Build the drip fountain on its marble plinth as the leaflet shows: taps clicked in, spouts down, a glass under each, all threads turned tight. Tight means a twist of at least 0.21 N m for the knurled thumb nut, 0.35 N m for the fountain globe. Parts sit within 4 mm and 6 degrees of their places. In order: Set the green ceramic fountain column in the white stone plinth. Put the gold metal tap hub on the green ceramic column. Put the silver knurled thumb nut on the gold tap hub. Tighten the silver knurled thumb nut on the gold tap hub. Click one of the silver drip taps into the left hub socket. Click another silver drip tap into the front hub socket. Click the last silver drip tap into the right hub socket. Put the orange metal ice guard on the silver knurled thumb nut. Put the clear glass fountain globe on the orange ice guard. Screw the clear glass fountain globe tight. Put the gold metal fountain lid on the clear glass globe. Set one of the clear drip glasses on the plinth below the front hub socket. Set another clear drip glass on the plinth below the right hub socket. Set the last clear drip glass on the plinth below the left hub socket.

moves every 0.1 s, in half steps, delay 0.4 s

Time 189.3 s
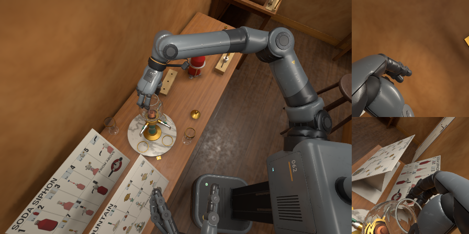C564 R492658345500600500447500415057t517510623i527584625m506583625r487540566e590602366 L515598256491493599600502510096t517513622i529394623m506393625r482393621e567670156

R497502500498502499500t500505500i500496500
R497500500498508499500
R498500499499514502500t500505500i500496500
R500500500499516502500t500505500i500498500m500497499
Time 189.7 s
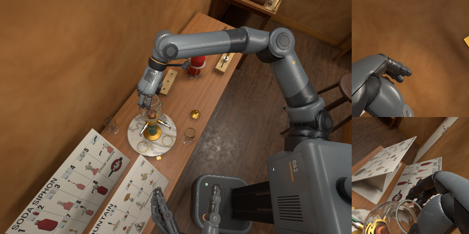C564 R492657345500600500447500415057t517510623i527584625m506584625r487540566e590601366 L516598256491493599600502509096t517513622i529394623m506393625r482393621e567670156

R500500500500528500500t502522497i499490499m500489498r500500498
R498500499501556498500t504537491i499482497m500482496r500500497
R500500497500578500500t506543486i498477495m500480494e548464507
R500500497500582500500r500500497
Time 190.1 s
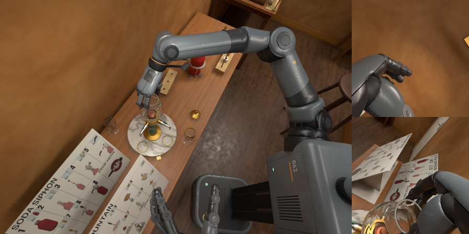C564 R492658345500600499441499419054t516512623i527581625m506583625r487540566e591601366 L516598256491493599600502509096t517513622i529394623m506393625r482393621e567670156

R498500499500580500500t506544485i498476495m500479494r500500497
R497500498500580500500t507542486i498477495m500480494
R497500498500580500500t506539488i498479496m500482495r500500497e504448455
R496500499502582501500t506533491i499483497m500485496e494466462
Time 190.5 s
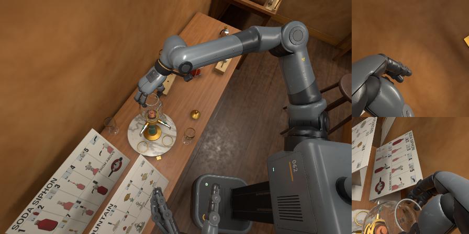C564 R492658345500600499412500453048t515515623i527580625m506579624r487540564e598596368 L516598256491493599600502509096t517513622i529394623m506393625r482393621e567670156

R496500499503584500500t506526495i499486498m500489498r500501497e480492480
R496500499501596498500t505521496i499489498m500491498e461510488
R494500501500600500500t505519497i499490499m500493499r500501498e447520487
R494500501502566501500t504518497r500501499e462518491
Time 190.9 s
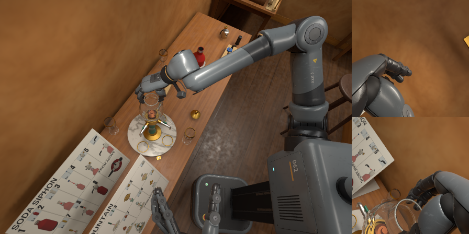C564 R492657345500600499401500511048t515515624i527580625m506579624r487540560e602586362 L516598256491493599600502509096t517513622i529394623m506393625r482393621e567670156

R496500499502524501500t505524496i499489499m500492499r500501499
Rt506534492i499484498m500487497
R496498502t507541488i498480496m500483495r500501500
R497502500t507542487i498479496m500483495
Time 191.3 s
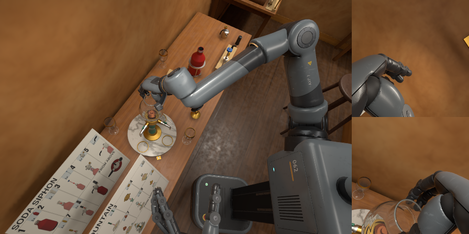C564 R492658345500600499430501571049t516513624i527579625m506578624r487541557e595587359 L516598256491493599600502509096t517513622i529394623m506393625r482393621e567670156

hold
R497500500
Rm500483495
Rt506536491i498482497m500485496
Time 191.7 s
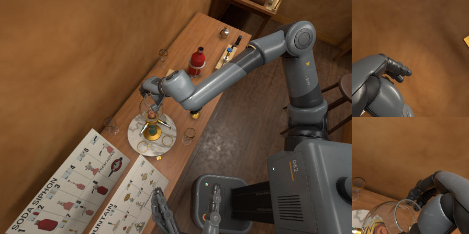C564 R492658345499600499433500574048t516514623i526579625m506578624r486543557e593588358 L516598256491493599600502509096t517513622i529394623m506393625r482393621e567670156

R496500499500496500500t502516498i499492499m500494499
R494500501501490498500t500499500i500501500m500501500e503508510
R494498501501484498500
R496500499501480498500t500499500i500502500m500502500
R498500499500450500500t500500499i500503500m500502500
R500500500500412500500t500497500i500505500m500505500
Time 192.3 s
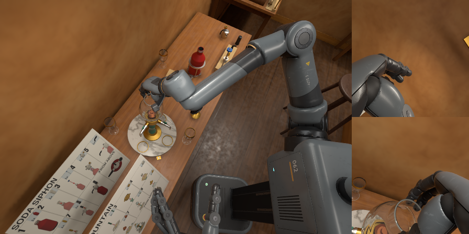C564 R492658345499600499431500573049t516513624i527580625m506578624r486543557e594588359 L516598256491493599600502509096t517513622i529394623m506393625r482393621e567670156

R503500502500402500500t501496500i500503500m500505500r500499504
R504500505499410502500t501498500i500501500m500503500r500499505
R501500506499418502500t501501500i500499500m500499500r500499505 L499500502
R499500502500420500500t500502500r500499505
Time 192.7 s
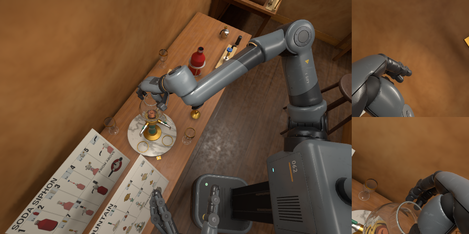C564 R491658344500600499413500549055t516510623i527582625m506581624r486543557e596591363 L515598255491493599600502510096t517513622i529394623m506393625r482393621e567670156

R497498498500420500500t500502500m500499500r500499504 L498500496
R500498497500420500500r500499504
R502500501498416499500
R503502502498410499500
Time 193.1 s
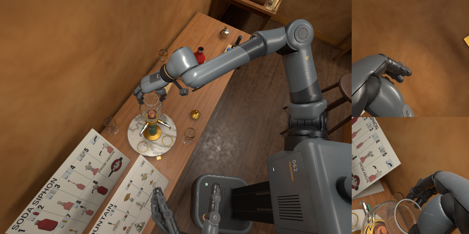C564 R491658346500600500401500484060t517508623i527584625m506584624r487542562e602596370 L516598256491493599600502509096t517513622i529394623m506393625r482393621e567670156

R501500498497432500500
R499498494497468500500
hold
hold
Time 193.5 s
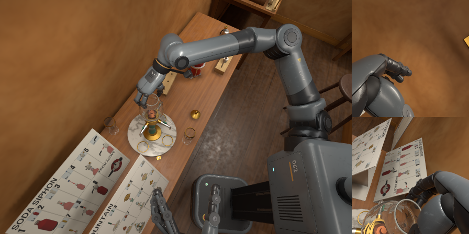C564 R492658345500600500430500429058t517509623i527584625m506584624r487540567e596600369 L516598256491493599600502510096t517513622i529394623m506393625r482393621e567670156

hold
hold
R499502502501508498500t500504500i500497500m500497500
R500502500501514498500t500506500i500495500m500495500
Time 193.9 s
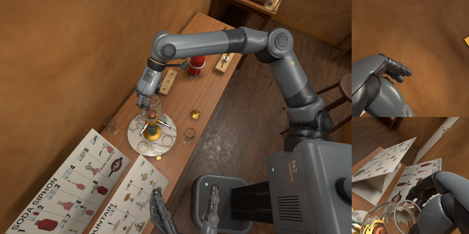C564 R491658345499600499448499415058t517509623i527584625m506584624r487540567e589601366 L515598256491493599600502509096t517513622i529394623m506393625r482393621e567670156

R503500500501516498500m500495500
R503500500500520500500t500500501i500501500m500495500
R500500503500546500500t502515499i499493500m500493499r500500499
R500500503503574500500t504533493i499485498m500486496r500500497e548466507
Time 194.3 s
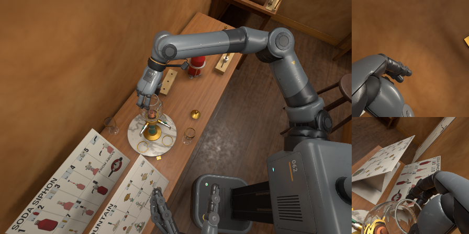C564 R491658345500600499444500417055t517511623i527582625m506582624r487540567e590601366 L515598256491493599600502509096t517513622i529394623m506393625r482393621e567670156

R501500498502584501500t505545486i498478496m500480494
R500498497500582503500t505543486m500480494r500500497
R500498497500580500500t506544485i498475495m500478493r500500497
R497500498500580500500t507542486i498476495r500500497
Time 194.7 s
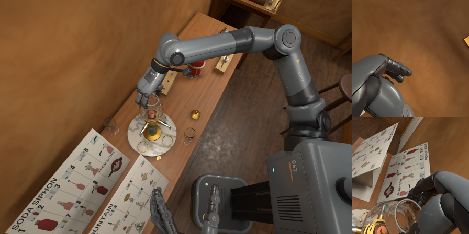C564 R491658345501600500424501435050t516514624i527581625m506579625r487540566e594599367 L515598256491493599600502509096t517513622i529394623m506393625r482393621e567670156

R498498499502580501500t507537489i498480496m500481495r500500497e496448446
R498498499502582501500t506531492i499484497m500485496r500500497e486474466
R496500499502592501500t505523495i499487498m500488497e469506488
R496500499502604501500t505518497i499490499m500491498r500501497e450534502
